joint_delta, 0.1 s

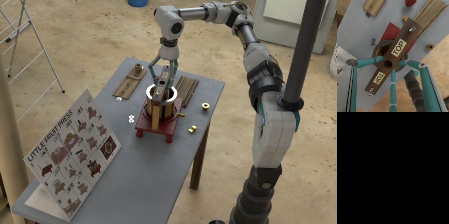R joints 132 80 -117 113 -79 97 41, 403 -356 219, 1 2 -100, -99 14 -1, 36, tips 0 -39 199, 11 11 198, -15 10 197. Torso joints 336. Base. Camera 417 1144 1378, -2 -75 -66, -100 -4 7

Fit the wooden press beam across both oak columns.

R498501499500498498499503t500498500i503500500m498501500 B500500500
